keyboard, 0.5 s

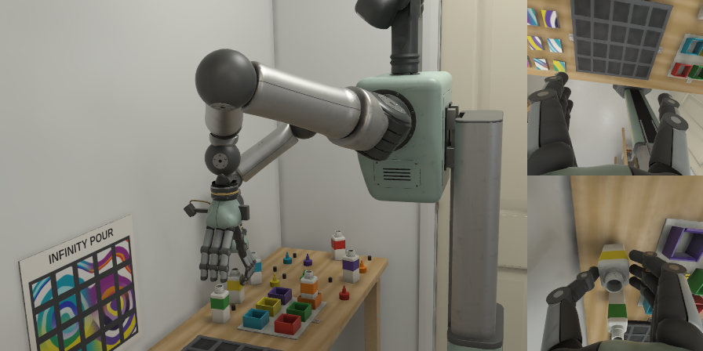R -114 674 1727, 1 100 -1, 97 -1 -25, 43, tips 0 -32 145, 23 29 147, 0 29 147, -23 29 147. L -96 450 1244, 0 100 0, 37 0 93, 126, tips 0 76 145, 23 -74 147, 0 -74 147, -23 -74 147. Base. Camera 1575, -1 20 98, 100 4 0

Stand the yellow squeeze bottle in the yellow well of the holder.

R> f4 x21 thumb 0 12 -4 index 0 -5 -2 middle 0 -5 -2 ring 0 -6 -2
